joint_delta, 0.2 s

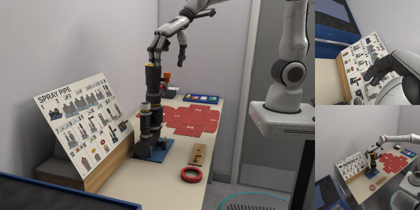R joints -9 -2 105 13 50 -56, 601 176 428, 6 3 -100, 79 61 7, 91, tips 21 10 176, 34 123 178, 9 123 178, -14 57 94, -30 55 84. Torso joints 568. Base. Camera 526 1194 586, 11 -94 -32, -99 -12 1

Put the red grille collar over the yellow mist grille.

R443485545511469516506t500497500i500503500m500503500r500500500l500500500 B500500500
